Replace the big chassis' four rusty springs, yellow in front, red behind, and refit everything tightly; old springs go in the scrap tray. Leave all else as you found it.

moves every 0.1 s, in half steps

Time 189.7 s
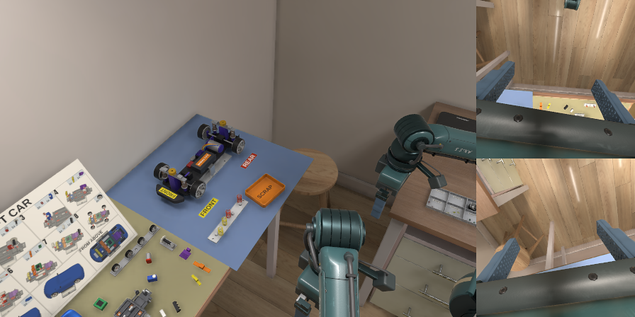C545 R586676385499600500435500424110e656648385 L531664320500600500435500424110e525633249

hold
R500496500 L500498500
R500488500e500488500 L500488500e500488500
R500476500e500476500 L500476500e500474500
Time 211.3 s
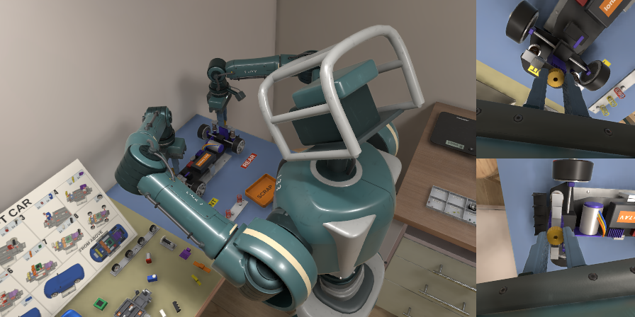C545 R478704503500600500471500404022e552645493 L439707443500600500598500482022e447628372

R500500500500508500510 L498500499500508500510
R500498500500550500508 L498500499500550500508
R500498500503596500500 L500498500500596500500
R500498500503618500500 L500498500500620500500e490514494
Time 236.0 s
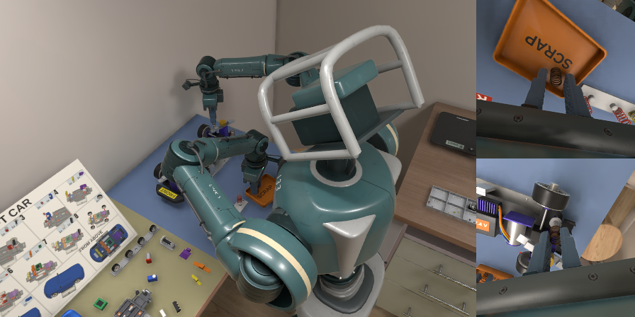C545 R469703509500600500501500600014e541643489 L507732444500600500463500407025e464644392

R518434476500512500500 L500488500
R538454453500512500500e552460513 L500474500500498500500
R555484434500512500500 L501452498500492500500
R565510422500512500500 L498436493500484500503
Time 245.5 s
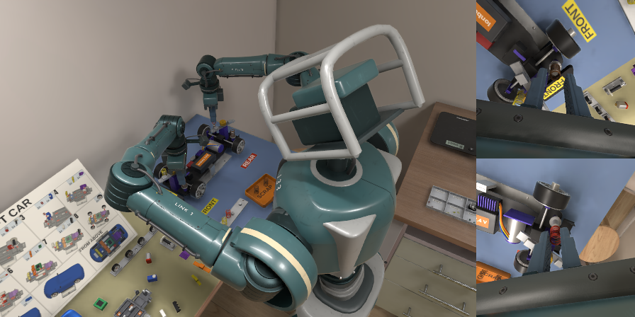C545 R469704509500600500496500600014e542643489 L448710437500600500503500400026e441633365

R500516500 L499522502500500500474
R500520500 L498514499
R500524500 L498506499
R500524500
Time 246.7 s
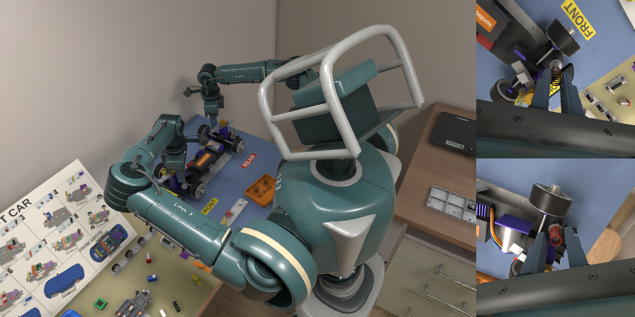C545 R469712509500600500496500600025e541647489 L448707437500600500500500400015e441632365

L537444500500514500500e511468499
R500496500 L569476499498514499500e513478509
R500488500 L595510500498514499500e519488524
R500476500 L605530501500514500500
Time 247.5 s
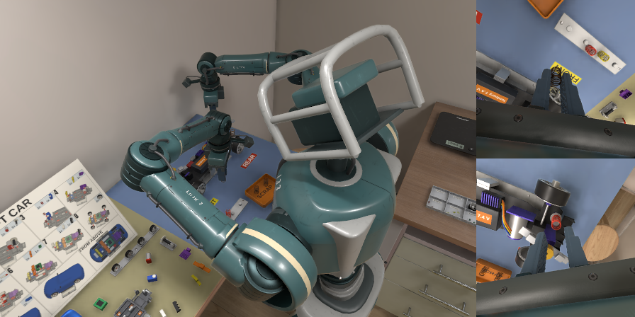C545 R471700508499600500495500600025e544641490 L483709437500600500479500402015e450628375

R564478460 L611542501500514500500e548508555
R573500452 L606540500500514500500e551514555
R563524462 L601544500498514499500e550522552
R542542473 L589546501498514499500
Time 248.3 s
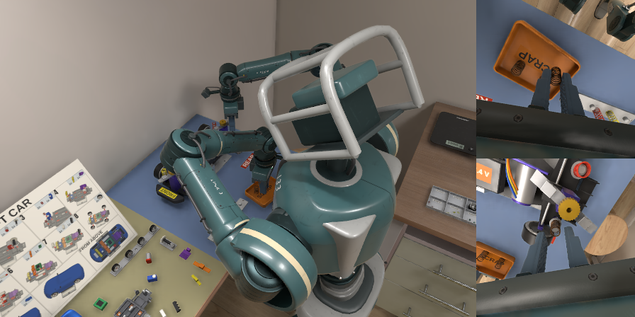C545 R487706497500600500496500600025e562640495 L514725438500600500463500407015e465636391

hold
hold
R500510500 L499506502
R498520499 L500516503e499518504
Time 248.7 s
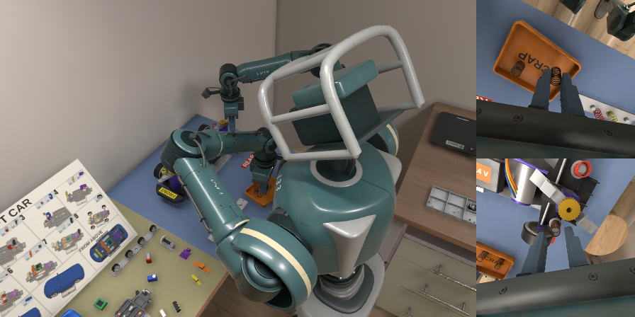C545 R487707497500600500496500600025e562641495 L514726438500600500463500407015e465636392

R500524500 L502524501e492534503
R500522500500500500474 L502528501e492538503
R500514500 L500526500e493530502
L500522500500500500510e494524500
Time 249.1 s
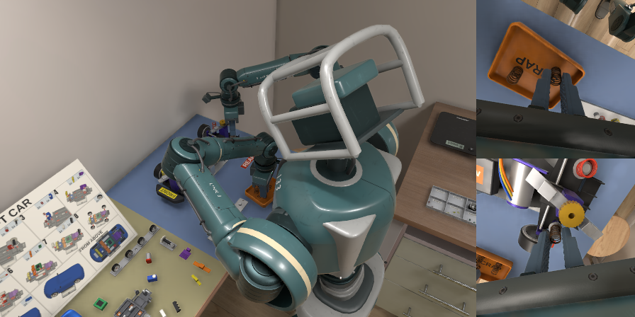C545 R487711497500600500496500600015e561642495 L514731438500600500463500407015e464643392

R498500499
hold
hold
R500498500 L500500500
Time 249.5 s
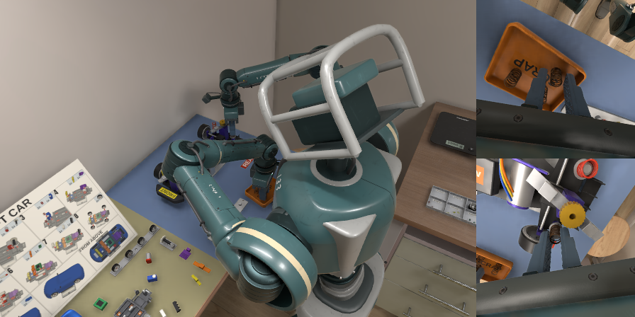C545 R487711497500600500496500600014e561642495 L514732438500600500463500407025e464645393

R500486500500504500500
R500470500500508500500
R500444500500510500500 L500490500
R504430495500512500500 L500478500500502500500
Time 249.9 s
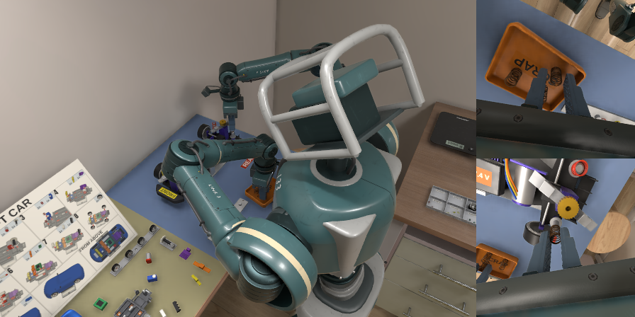C545 R487703497500600500501500600014e562640495 L514731438500600500463500407025e464644392

R518446473500514500500 L500460500500510500500
R536478446498514499500 L498448496500518500503
R549512429498514499500 L480450483500526500500
R555530418500514500500e541502504 L462462467500534500500
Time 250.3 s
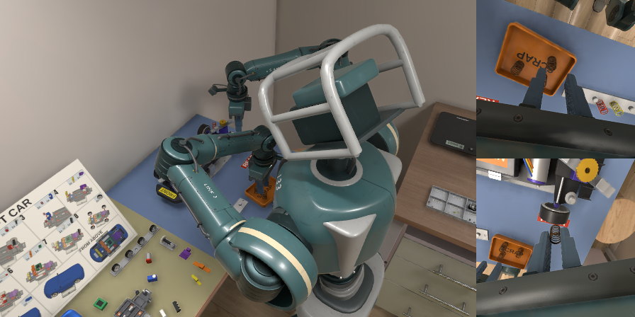C545 R495700486500600500512500599014e568637495 L511722436500600500450500414028e461639390

R558542415500514500500e537506503 L446484453500538500500
R556542414498514499500e531508503 L437502445500538500500
R558544415498514499500e521510503 L432512441500536500500e445492439
R558542415500514500500 L432512441500536500500e449492437
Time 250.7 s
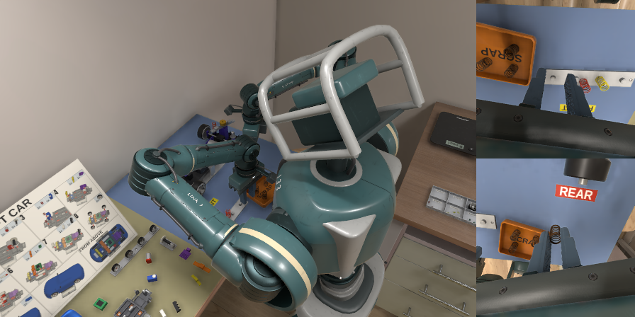C545 R507709468500600500522500598014e575638496 L498722424500600501428501431028e449637378

R556540414500514500500 L432512441499536502500
R558542415498514499500 L434512442499536502500
R555542418498514499500 L438510446498536499500
R547540427500514500500 L449510455498536499500
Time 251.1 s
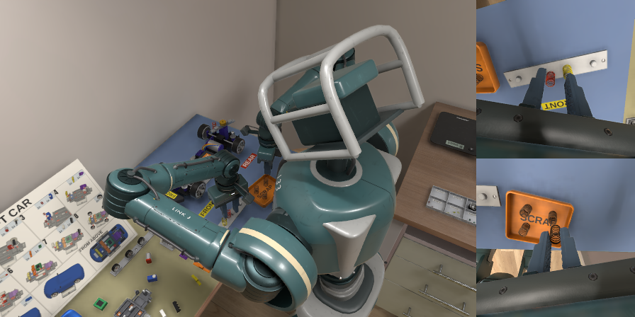C545 R519718450500600501531499595014e575642496 L485724413501600500412501452028e439637364

R532536451500512500500 L467514471499532502500
R515530476500510500500 L483516486499524502500
R505518494 L494510495500514500500
hold
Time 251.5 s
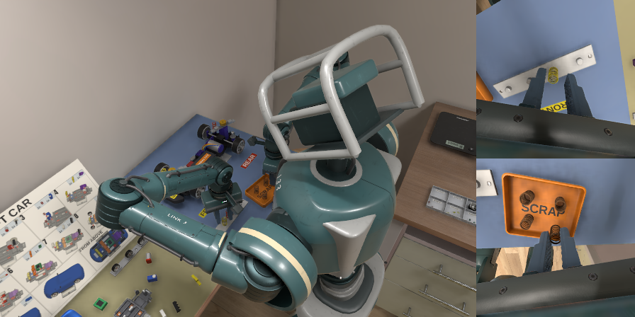C545 R522723446500600501537499593014e571645497 L481726410500600500406500466028e436639358

L500500500
hold
R499502502 L500502503500502500500e505496507
R500508500 L499504507500522500500e506498511
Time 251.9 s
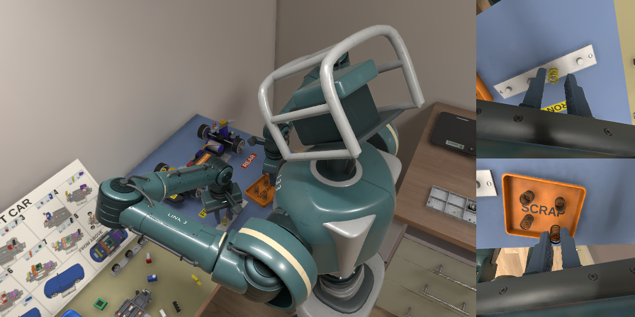C545 R522723446500600501537499593014e571645497 L481727410500600500405500468028e437638359

R500516500 L497508513500544500500
R500524500e493504502 L497516513500556500500
R499528502 L496522510500554500500
R499526502 L499522504500534500500
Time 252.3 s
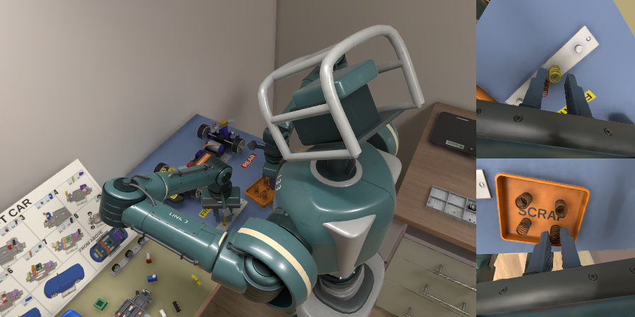C545 R522728446500600501537499593014e570646497 L481730412500600500400500504028e437640361

R500520500500500500510 L500518503500514500472
R502512501 L500510500
L500504500
hold
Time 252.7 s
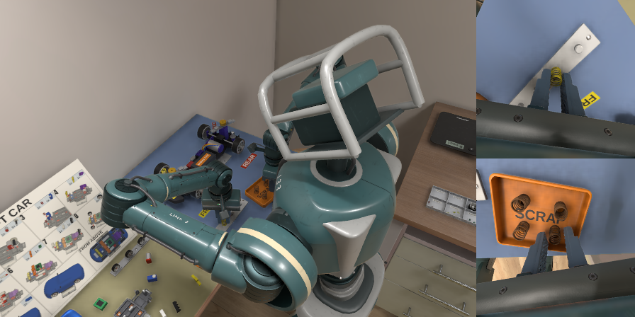C545 R522730446500600501537499593024e569648497 L481732412500600500400500507015e437642361

hold
hold
R500498500500498500500 L500498500500496500500
R500486500500488500500 L500488500500482500500
R498472499500478500500 L500472500500464500500
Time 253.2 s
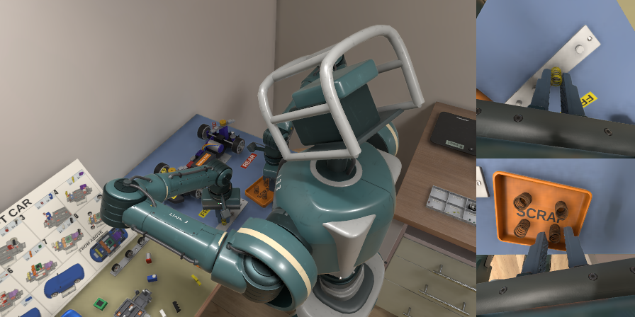C545 R522729446500600501531499595024e570647497 L481730412500600500400500498015e437642361

R495450496500466500500 L498448499500444500500e504466490
R487438491498458499503 L495432493500432500500e501452477
R461452474498454499500 L478428476500426500500e494452452
R434482454500454500500 L459438456500426500500e485460426
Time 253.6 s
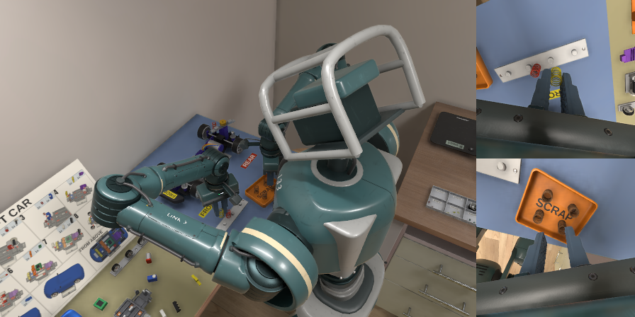C545 R517719442500600500502500600027e567641496 L478717409500600500413500451015e437633356

R416504441500454500500 L439450442500426500500e482466405
R413514438500454500500 L433458434498426499500e484472393
R413516438499454502500 L431458430498426499500
R413516438499454502500 L430458431500426500500
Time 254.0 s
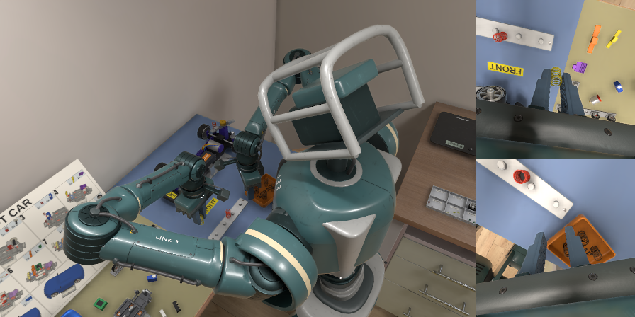C545 R499721429500600500469500595027e542641488 L464707395501600501450501413015e434627334

R418516442499454502500 L433462434500426500500
R425514449499454502500e426510451 L441466440499428502500
R445510463499462502500 L456476456497438500500
R466506475500470500500 L471484472499454502500
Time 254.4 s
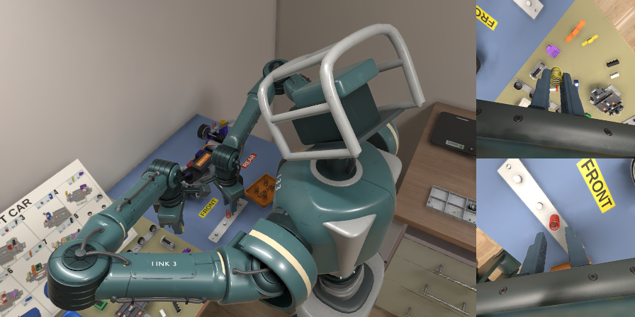C545 R485724420500600500442500581027e526643479 L453701384500600500496500400015e435626315

R485504490500484500500 L486492488500474500500
R494500498
R499500502499500502500 L500500500
hold
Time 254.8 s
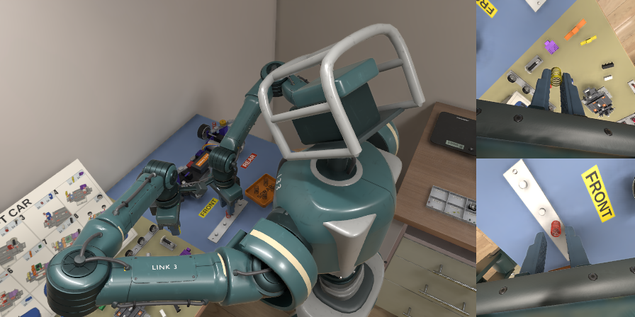C545 R484724419500600500438500578027e524644477 L451700383500600500504500400015e435627312

hold
R502510501
R502522501
R500528503
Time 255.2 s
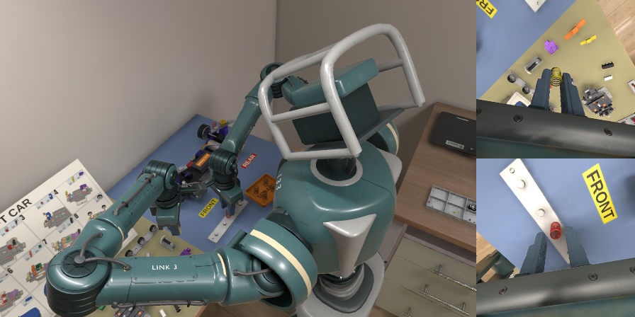C545 R484727419500600500438500578027e524645477 L451701383500600500504500400015e435627312

R499526502
R500516500
hold
hold
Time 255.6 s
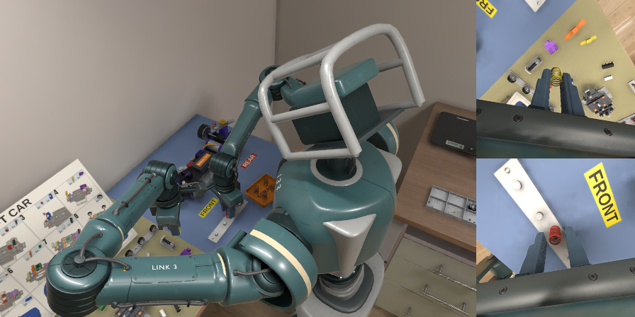C545 R484730419500600500438500578027e523647477 L451701383500600500504500400015e435627312

R500500500500500500472
hold
hold
hold
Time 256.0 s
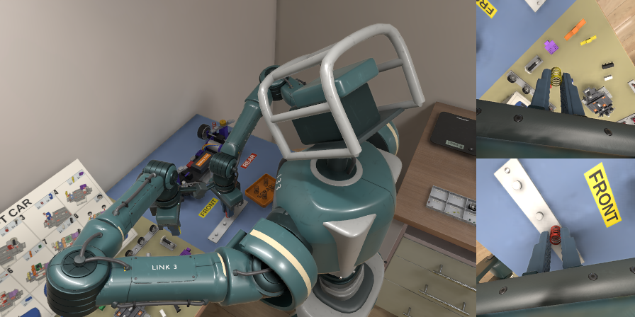C545 R484730419500600500438500578015e523647477 L451701383500600500504500400015e435627312

R500498500
R500486500500504500500
R500470503500510500500
R501450508500514500500 L499500507
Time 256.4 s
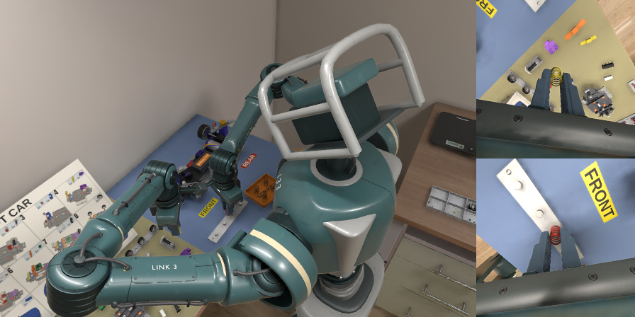C545 R484725420500600500442500581015e524646477 L451701383500600500504500400015e435627312

R500436518500516500500 L498500517
R502442549501518498500 L500502534
R504458581501520498500 L498502548
R504468599500520500500 L496502563e499488565
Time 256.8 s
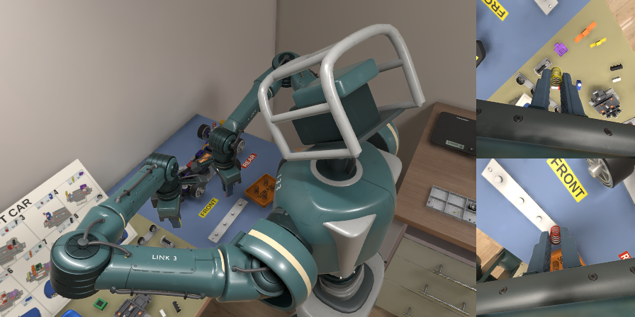C545 R484714432500600500453500588015e532640483 L451701391500600500504500400015e434626319

R505472605500518500500 L495502573
R505474605500518500500e566490531 L496502578
R505474605501518498500e563486525 L496502578
R506474603501518498500 L496504578
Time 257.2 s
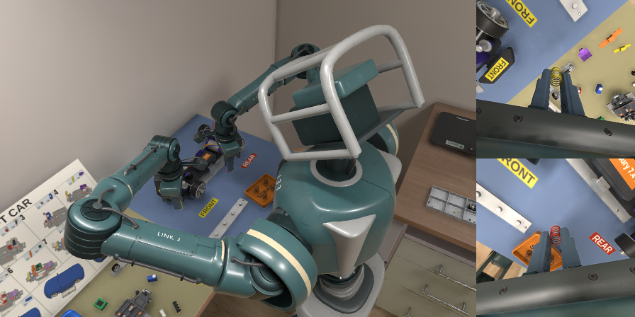C545 R485709454500600500465500594015e547638490 L450701407500600500504500400015e435625335

R505476605500518500500 L496504578
R505478605502518501500 L494502580
R505480605502520501500 L494502577
R505482605501520498500 L496502578
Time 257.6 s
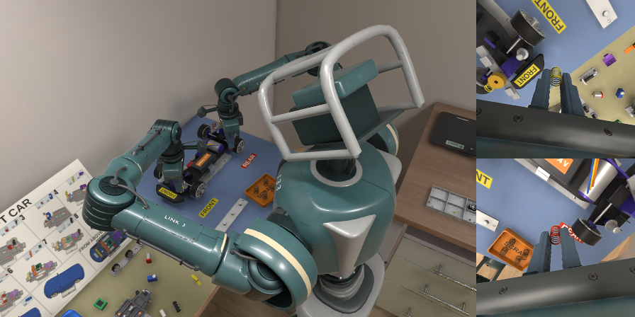C545 R486704475500600500479500598015e557638494 L449702424500600500504500400015e437627350

R505484605501518498500 L495504575e522510569
R504484599501518498500 L496508565
R505488589502518501500 L495510551
R504502559502516501500 L498516530
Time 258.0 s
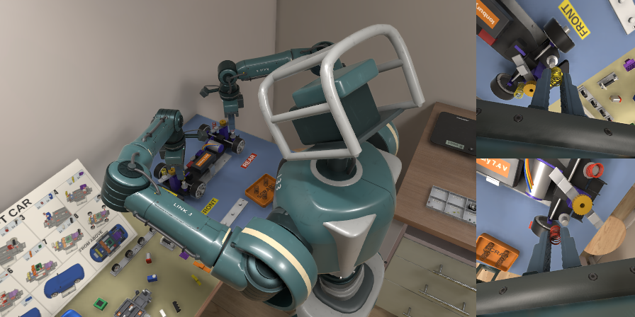C545 R487701495500600500491500600015e562639495 L448704436500600500504500400015e441630363

R501516530500512500500 L498516511
R499514510501506498500 L499510502
hold
hold
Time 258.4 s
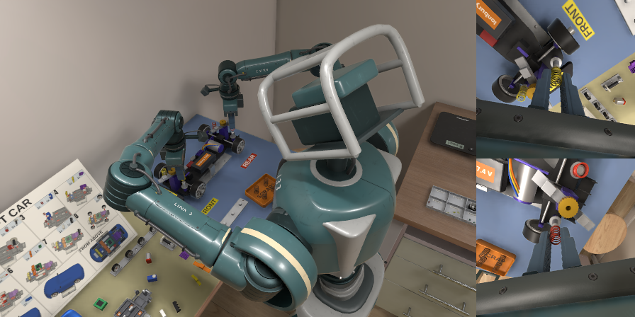C545 R487703497500600500495500600015e561640495 L448706437500600500504500400015e441632364

R501500498
R500502500
R500506500 L500506500
R498512499 L500512500
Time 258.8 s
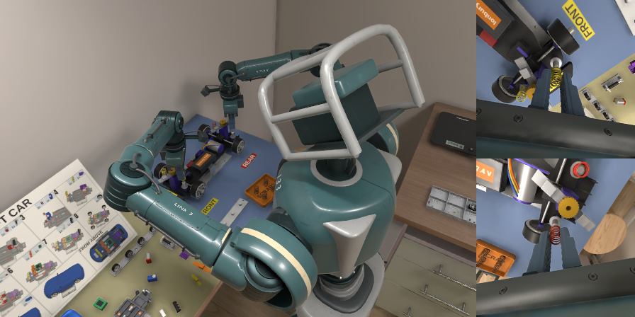C545 R487704497500600500495500600015e561640495 L448707437500600500504500400015e441632364

R498516499 L500516500
R500516500 L500516500
R500520500 L500520500
R500524500 L500522500
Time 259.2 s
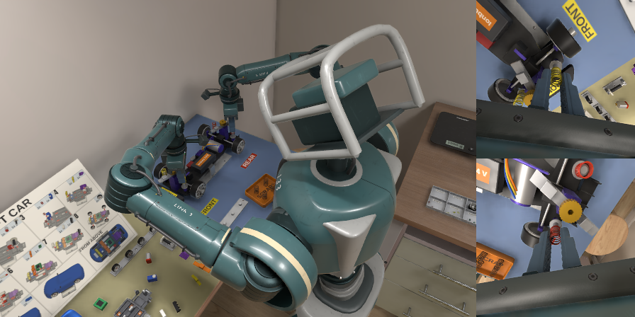C545 R487708497500600500495500600015e561642495 L448710437500600500503500400015e441634365

R500524500 L500522500
R500520500 L499520502
R500512500 L500512500
L500504500
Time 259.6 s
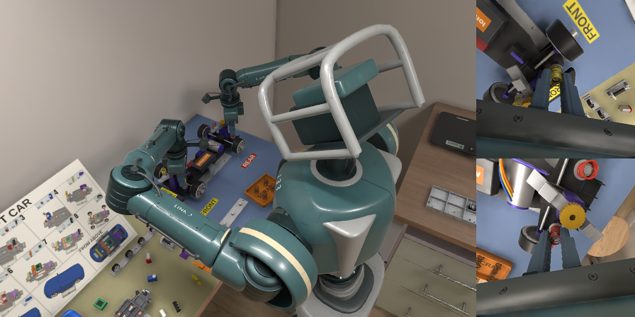C545 R487711497500600500495500600015e561643495 L448714437500600500503500400015e441636366

hold
hold
R500502500500500500511 L500500500500500500511
hold
hold
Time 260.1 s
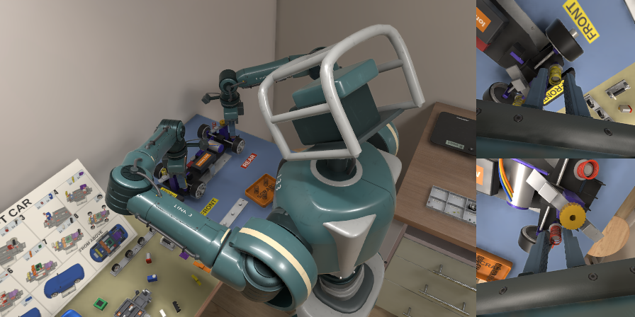C545 R487711497500600500495500600025e561643495 L448714437500600500503500400026e440636365

hold
R500494500e501490498 L500494500
R500484500 L500482500
R498466499500494500500 L500462500500492500500
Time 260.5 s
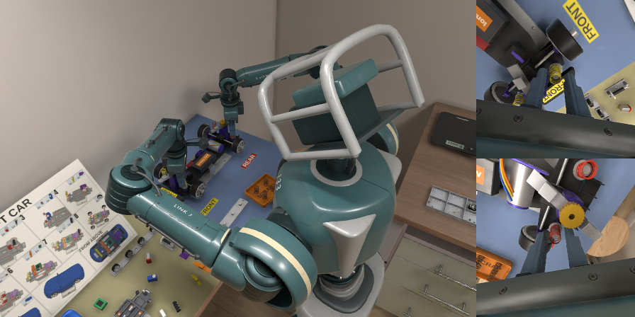C545 R487710497500600500495500600026e561642495 L448712437500600500503500400026e440635365

R500448500500482500500 L500440500500480500500e510462495
R496440510499466502500 L486434501500466500500
R493444526499454502500 L460444503500454500500
R489468543498450499500 L439474503498446499500
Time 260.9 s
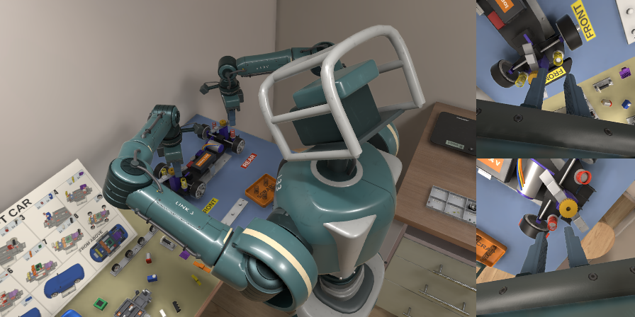C545 R487699500499600500474500597026e561639495 L444700437500600500526500403026e442629364

R485504551500448497500 L431510503500446500500
R489528543500450500500 L445532505500450500500
R494532522500458500500 L470534503500458500500
R499520507500472500500 L493524502500472500500
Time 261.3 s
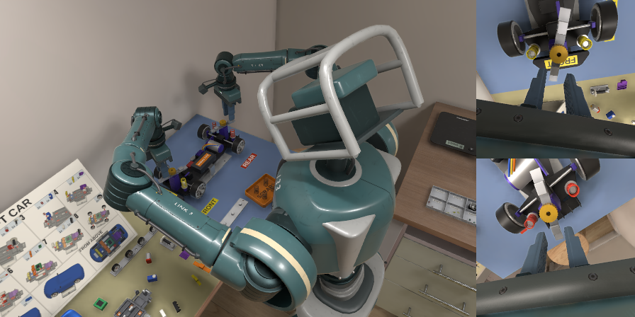C545 R484702508500600500443500582026e558642494 L433704438500600500558500419026e441633365

R500508500
R500502500 L500502500
L500500500
hold
R500506500 L500504500
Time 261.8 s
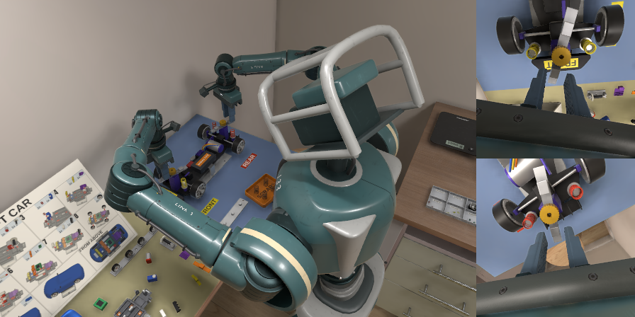C545 R484703508500600500438500579026e558642494 L433705438500600500562500422026e441633365

R500514500 L500512500500502500500e502500504
R500520500 L499520502500504500500
R500520500 L499522502500506500500
R500516500 L499518502
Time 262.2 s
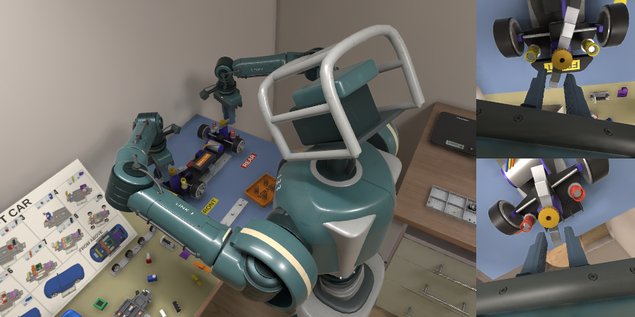C545 R484706508500600500439500579026e557644495 L433709438500600500560500420026e441634366

L500508500500502500500
L500502500
R500500500500498500474 L500500500500500500474
hold
